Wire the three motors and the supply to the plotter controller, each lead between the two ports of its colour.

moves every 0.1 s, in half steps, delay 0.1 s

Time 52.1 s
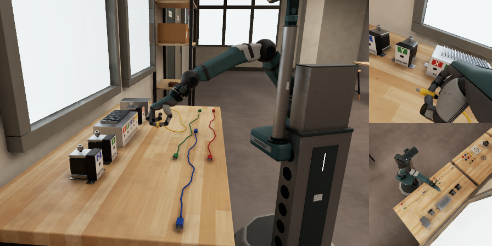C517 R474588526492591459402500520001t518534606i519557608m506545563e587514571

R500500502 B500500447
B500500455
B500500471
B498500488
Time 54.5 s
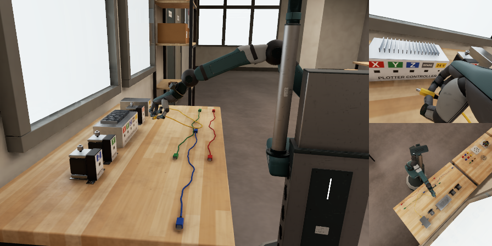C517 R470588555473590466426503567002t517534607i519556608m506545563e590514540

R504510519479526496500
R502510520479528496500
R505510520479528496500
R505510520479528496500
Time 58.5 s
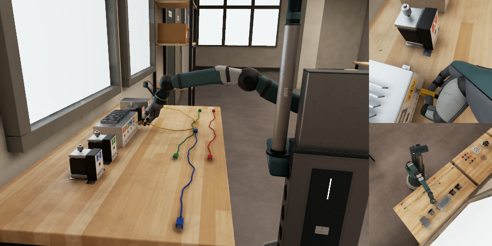C517 R450600575438565457512563577001t517534606i519557607m506545563e568542550

R493498499
R493498499t501506497i501493496
R491496500500498500500t502507497i502492496
R491496500t502508496i502490495
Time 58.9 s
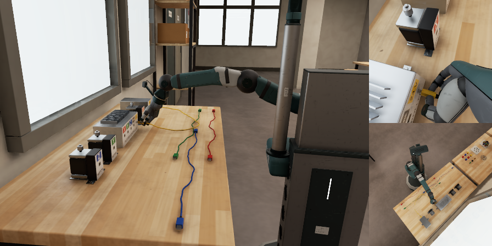C517 R449600575438565456512563577001t515535606i519557607m506545563e567544551

Rt503510496
R497500499500500500500t503511495i502488493
hold
hold
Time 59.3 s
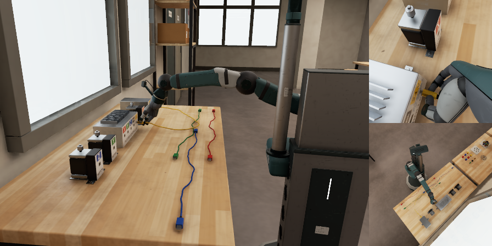C517 R448600575438565456512563577001t516535606i519557607m506545563e566546551

R497498499t503514493i503486491
R495498498t503515492i503484490
R490498499t504516492
R483498498
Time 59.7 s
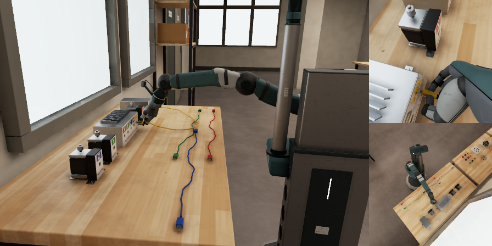C517 R448600575438565456512563577001t516535606i519557608m506545563e566547551

R480498497i503483489
R483498498
R486498499
hold
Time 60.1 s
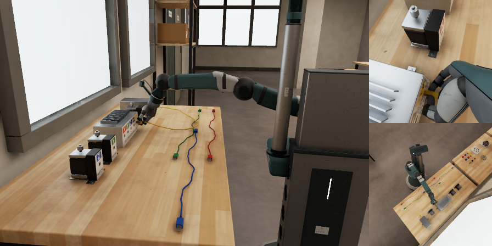C517 R446599575438565456512563577000t514536605i518557608m506545563e563552551

R492500498501498502500
hold
hold
R496498498
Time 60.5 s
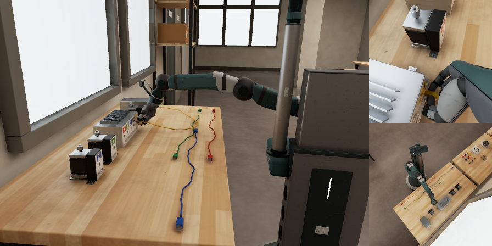C517 R446599575438565456511563577000t514536605i518557608m506545563e563553551

R502498496
R507498496
R510498497
hold
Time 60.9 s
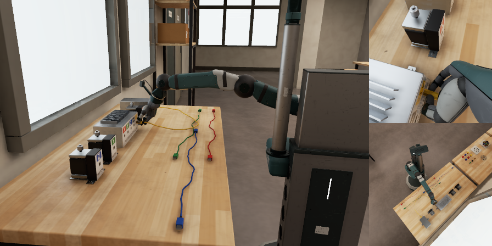C517 R447599575438565456511563577000t516536606i518557608m506545563e564549551

R506496499t503516491i504484489
hold
hold
R502498499
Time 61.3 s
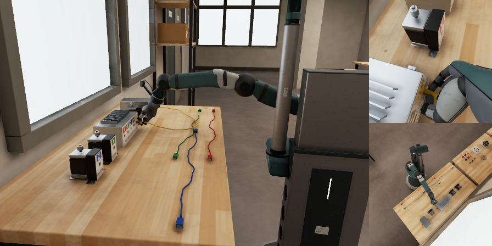C517 R447599575438565456511563577000t517536606i518557608m506545563e565548551

hold
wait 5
Rt502515491i504483489
Rt501511494i503488493
Rt500503498i501496498
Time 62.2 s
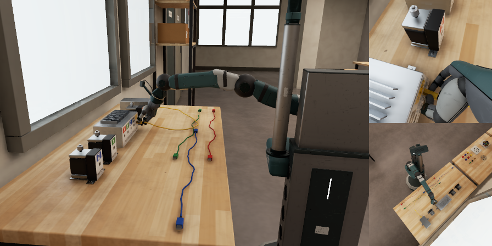C517 R447599575438565456511563577000t517536606i518557608m506545563e565549551

R500498500t500499500i499501500
Rt500496501i497503499
Rt500494501i498505499m500500501
Rt500489500i498511498m500499505
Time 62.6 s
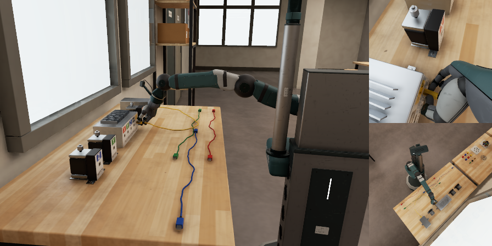C517 R447599575438565456511563577003t516534606i519560609m506545563e565549551

Rt500492500i498510499m500500506
Rt500496500i499505500m500500506
R503494501t501500500m500500506
R509474500m500499505
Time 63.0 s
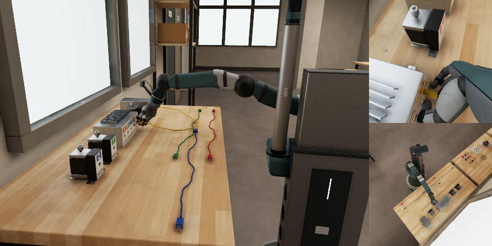C517 R447599575438565456511563577017t516525606i517570607m506544568e565549551

R515454498i500499500m500499504
R518442499m500500502
R515444498
R509466500499500498500
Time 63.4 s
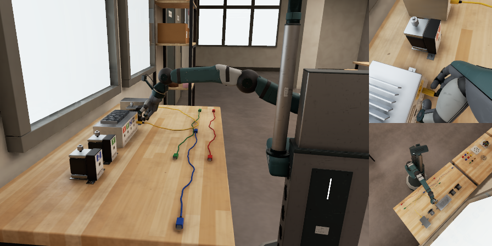C517 R449593574438565456511563577015t517526606i517569608m506543574e567543550

R502488499
hold
hold
R502500499
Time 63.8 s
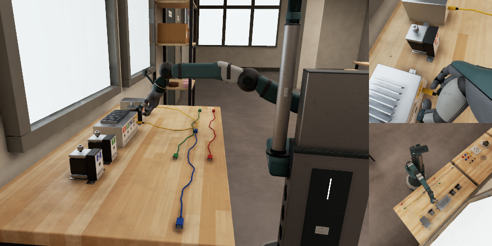C517 R450587574438565456512563577015t517526606i517569608m506544574e568543550

Rt500497505i499504507
Rt501486514i498516515
Rt501473518i498529516
Rt499469512i500528509
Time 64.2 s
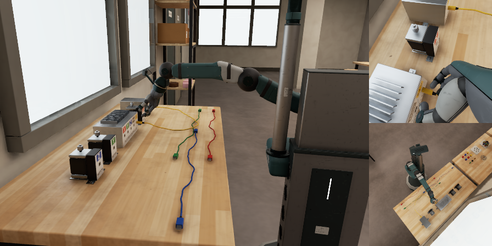C517 R450587574438565456511563577028t518518616i515579620m506544574e568542550

Rt499475504
Rt497487499i501509498
Rt498494499
Ri500503499
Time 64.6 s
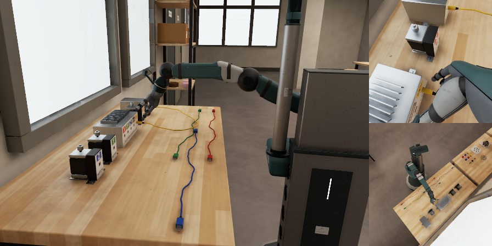C517 R450587574438565456511563577068t517490624i516603625m506544574e568542550

hold
R503498501503496501500t500512501i500485502
R506496503507486501500t500516501i500482502
R511494503513474499500t500515501i500484501
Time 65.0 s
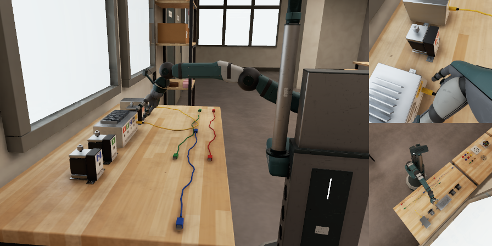C517 R451587574439566455509561578062t515494624i515598625m506544574e568542550

R516492505520464498500t500512500i500489500
R519492505524456498500t500513500i500488500
R519490505527452499500t500513500i500488500
R519492505529452498500t500511500i500488500
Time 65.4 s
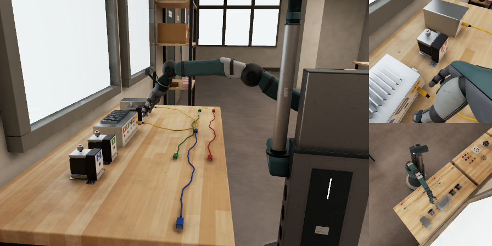C517 R455585575454574451486548586036t515511625i516581626m506544574e571537551

R521492504529452498500t500510500i500490500
R520490503529452498500t500509500i500495500
R520490503529452498500t500499500i500497500
R520490503530452497500t501508498i501488497m500500498
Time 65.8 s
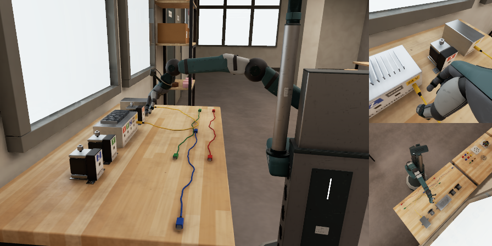C517 R459584576472585455456530584019t515523625i516570626m506544574e574532551

R519492501530452497500t500501500i500498500m500500501
R521490500530452497500t501513497i501489497m500500499
R521492500530452497500t499499501i499503501m500500501
R520490498530452497500t499499501i499504501
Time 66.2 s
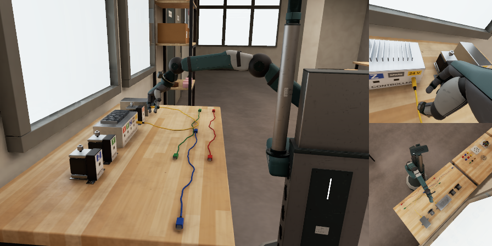C517 R464582577488594469428514568009t516529623i516562624m506544573e578528550

R520492498532452496500
R521492497532454496500
R521494497532454496500
R521494497532456496500
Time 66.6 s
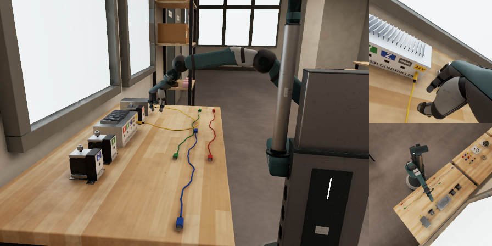C517 R469581578499600490409503541015t515525625i515568626m506544574e582523549

R520494498529458495500
R520494498528462496500
R517494497523468496500
R515496498519476496500
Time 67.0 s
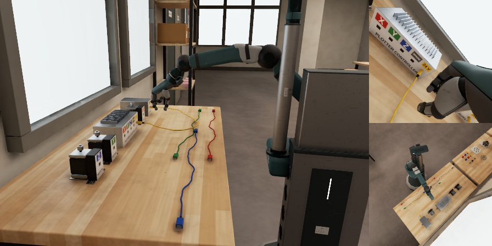C517 R474580578501599512401500512015t515525625i515568626m506544574e586519547

R507500501511486499500
R502500499
hold
hold
B499500500
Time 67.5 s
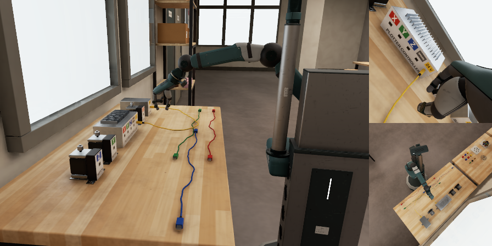C517 R475580578501598519400500503015t515525625i515568626m506544574e588517546

B493500500
B483500501
B473500502
B463500502
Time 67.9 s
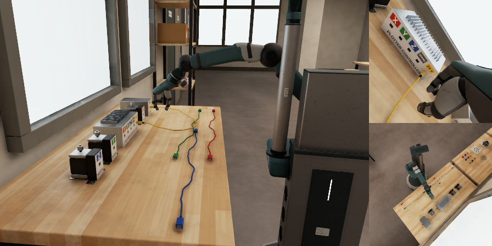C517 R474580577501598519400500504015t515525625i515568626m506544574e587517543

B454500502
B447500503
B441500504
B436500503
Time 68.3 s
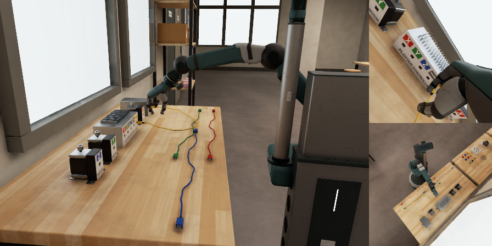C517 R470580555501598519400500503015t515525625i515568626m506544574e583517524

B433500503
B432500504
B433500504
B435500503
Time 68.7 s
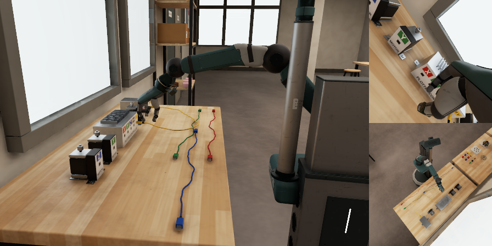C517 R464580526501598519400500502015t515525625i515568626m506544574e577517496

B439500503
B444500503
B452500503
B460500502
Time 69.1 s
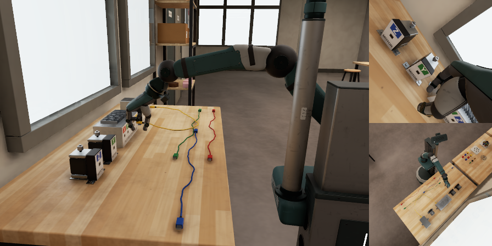C517 R458580498501598519400500501015t515525625i515568626m506544574e572517469

B469500502
B478500501
B489500500
hold
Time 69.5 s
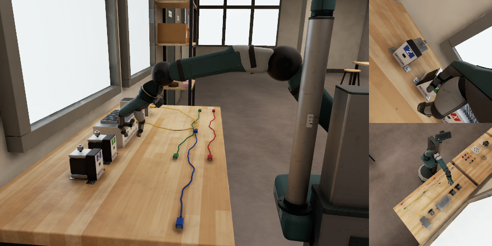C517 R455580483500598519400500501015t515525625i515568626m506544574e569517455

hold
R527506517500504500500 B500500500
R554512535500508500500
R582516552500512500500
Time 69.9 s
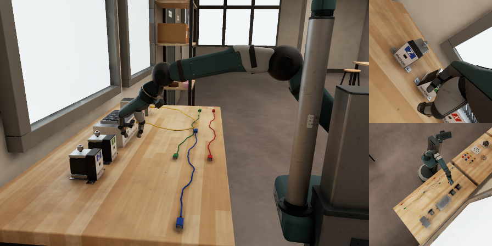C517 R457580484501598519400500502015t515525625i515568626m506544574e570516454

R596522562500514500500
R605524567500516500500
R605524567500518500500
R587534558499516498500
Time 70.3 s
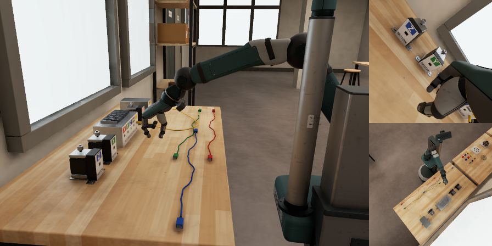C517 R477585496502598519401500512015t515525625i515568626m506544574e584507455

R564542545501512497500
R536546526
R515544512
R502528504
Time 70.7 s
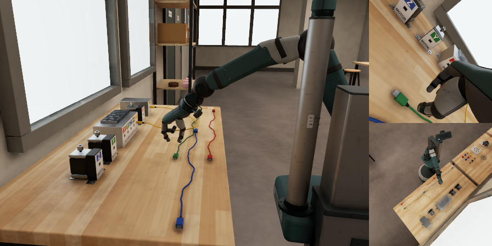C517 R491593505504598519402500521015t515525625i515568626m506544574e590505456

R499510503
hold
hold
R503510485498500501500t500502500i500499500
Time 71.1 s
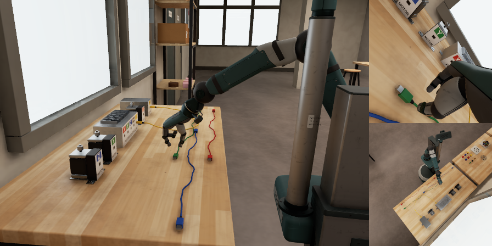C517 R491597505505598519402500521015t515525625i515568626m506544574e588505457

R505522470498498501500
R506526469
R504526478500496500500i500499500
R502524487500498500500
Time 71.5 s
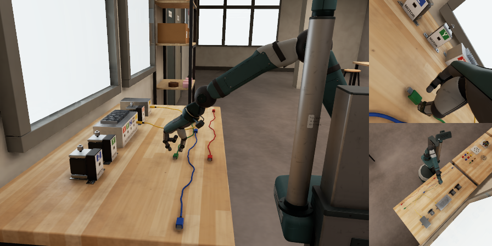C517 R492601501504598518402500520013t515527625i515567626m506544574e589505456

R502520495t500506500i500494500
R499512498
Rt500506500i500494500
Rt500506500i501494500
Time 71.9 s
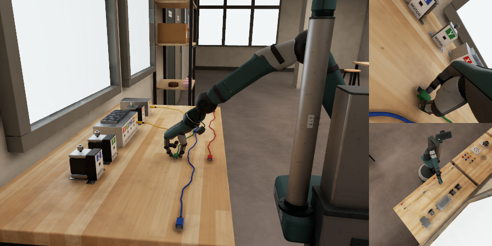C517 R493605499504598518402500519007t515531625i515563626m506544574e587506456

Rt500502499i500497499
Rt500504498i501495498m500500498
R502502499498502501500m500500497
R501500502494510501500t501507499i501494499
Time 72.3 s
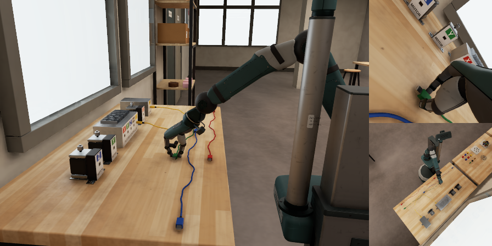C517 R492605499504598518402500519005t515532625i515561626m506544574e587506456

R502500504486520503500m500500497
R500500504479532507500
R503500505472542510500
R504502507469548514500
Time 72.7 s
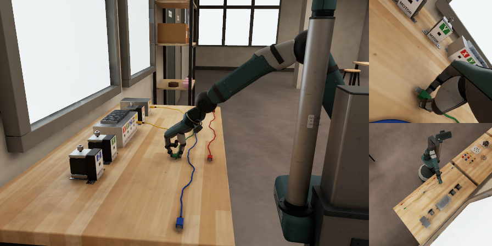C517 R493605499503600508405500533004t515533625i516561626m507544570e587506457

R506502506471548518500t501506498i501494498m500500498
R506502506472548519500
R507502505474546523500
R506502503476544526500
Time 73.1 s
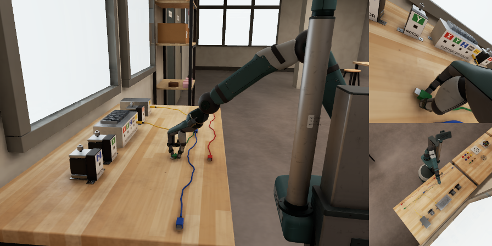C517 R493605499489599487423500564004t515533625i516561626m507544568e588505457

R508504503475544529500
R508504503477542533500
R510506502478538536500
R509508500481536542500
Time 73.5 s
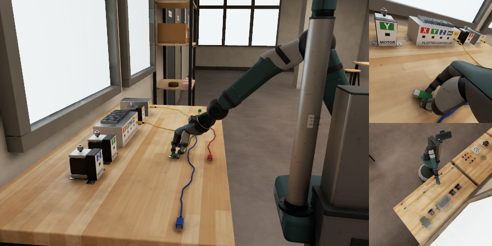C517 R493605500466591477445500583004t514533625i516561626m507544568e591504457

R507510501480532544500
R506512499482528548500
R506512499485524549500
R506512499488518542500
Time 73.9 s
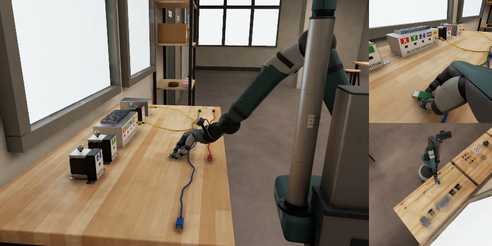C517 R494605500430569478470500595004t515534625i516561626m507544568e591504457

R504510500494510531500
R502506499498504517500
hold
R500502500500500500500
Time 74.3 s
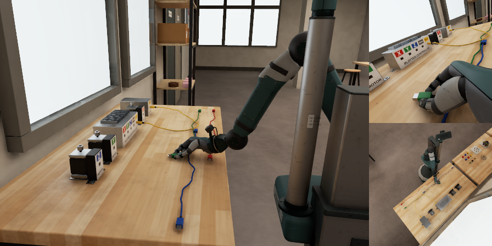C517 R494606499415549482479500598004t516533625i516561626m507544568e586507460

hold
R500496500t501507499i501491498
R500472500t501511497i502487496
R501444506t502513496i502486495m500500498
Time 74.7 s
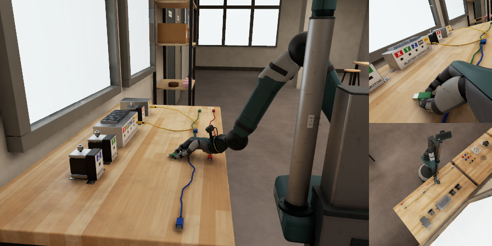C517 R494605499415549481479500598004t516533625i516561626m507544568e586507460

R505436531500506500500t501509497i501490497m500500497
R512446561501512497500t501508498i501492498
R516466586501516497500
R521480600501518497500i501492498
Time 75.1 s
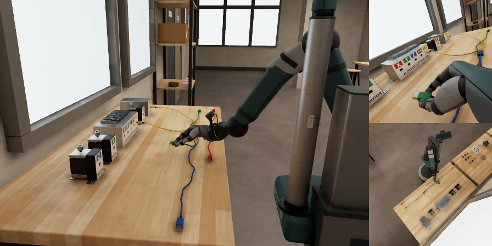C517 R495595504414549484482500598004t516533625i516560626m507544566e594503457

R520488607501518497500t501509497i501491497m500501499
R521490609501518497500
R523490608501518497500t500511497i501490497
R526488609501518497500t500512497i502489497m500500499
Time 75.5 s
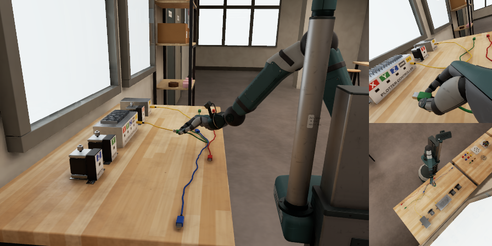C517 R499591528414551496496500600005t517533625i516560626m507545564e595504462

R526488609501516497500t500514496i502488496
R524488610501516497500t500515495i502486495m500500499
R523490608501514497500t500516495i502485495
R523490608500514496500m500500499
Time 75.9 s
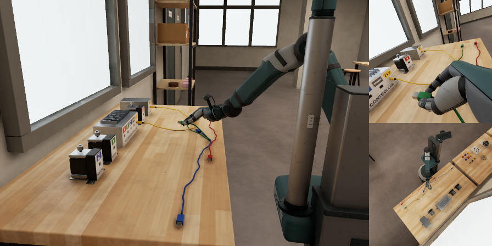C517 R503588551415553507508500600004t517533625i516560626m507545564e594507470

R524488610500514496500
R526488609501514497500
R525490607501512497500
R523490603501512497500
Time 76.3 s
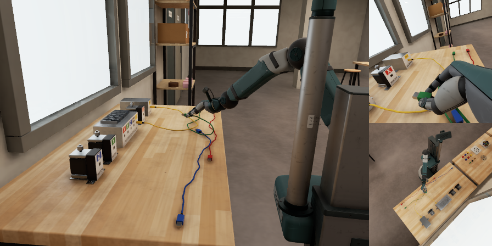C517 R507586572418555514517500599004t517533625i515560626m507545563e592512479

R522490593500510500500
R518490577500508500500
R513494545
R507498517502502499500t499513496i502486495
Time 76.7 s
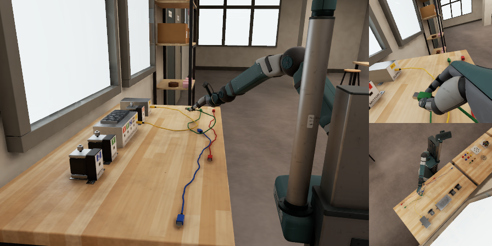C517 R511584594420557520525500597004t516534625i515560626m507545563e591519489

Rt499512496i502488496
Rt499508498i502492498
Ri501492498m500500501
B499500500
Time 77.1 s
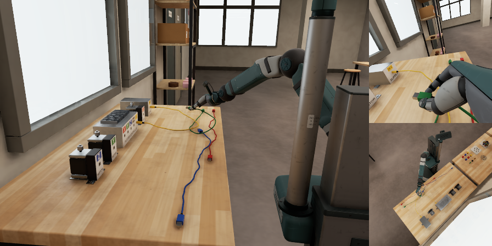C517 R512584597421557521526500597004t516533625i516560626m507545563e591520490

B493500500
B484500501
B474500501
B465500502
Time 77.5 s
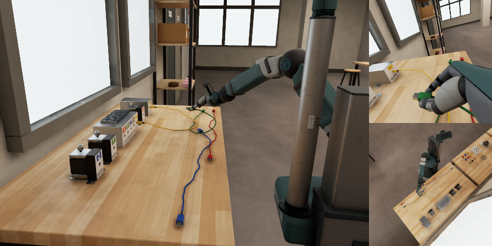C517 R511584594421557521526500597005t515533625i515561626m507545564e590520487

B456500502
B448500503
B442500503
B438500503
